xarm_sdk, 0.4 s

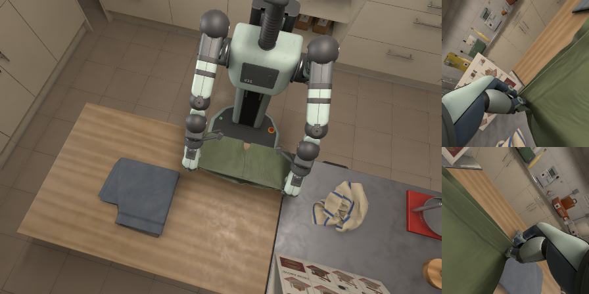R 547 -152 195, -1 0 -100, 100 -1 -1, 0, tips 13 32 105, 18 43 106, 3 41 106, -11 38 102. L 551 191 197, 0 0 -100, -100 1 0, 0, tips 18 -38 104, 19 -46 107, 4 -32 101, -10 -38 102. Base. Camera 827 -9 1142, -37 -7 -93, -24 97 3
right.set_servo_cartesian([546.6, -151.7, 195.1, -179.4, 0.3, 89.6])
right.set_gripper_position(0)
right.move_thumb(13.3, 32.0, 105.1)
right.move_index(18.3, 42.9, 105.8)
right.move_middle(2.7, 40.6, 106.4)
right.move_ring(-10.7, 38.2, 102.2)
left.set_servo_cartesian([550.5, 191.4, 197.0, 179.8, 0.1, -90.6])
left.set_gripper_position(0)
left.move_thumb(17.6, -38.3, 103.6)
left.move_index(18.9, -46.2, 106.7)
left.move_middle(4.2, -31.7, 101.3)
left.move_ring(-10.4, -37.9, 102.5)
base.move(0.0, 0.0, 0.0)

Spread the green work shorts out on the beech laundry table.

right.set_servo_cartesian([545.9, -151.7, 196.2, -179.5, 0.3, 89.6])
right.move_thumb(20.1, 76.0, 73.7)
right.move_index(14.3, 16.0, 89.5)
right.move_middle(5.5, 24.6, 95.7)
right.move_ring(-10.6, 38.6, 102.5)
left.set_servo_cartesian([549.8, 192.0, 197.9, 180.0, 0.1, -90.6])
left.move_thumb(19.8, -76.5, 74.6)
left.move_index(13.6, -14.4, 88.4)
left.move_middle(5.2, -26.8, 97.5)
left.move_ring(-10.3, -38.6, 102.4)
base.move(63.9, -0.9, -0.2)
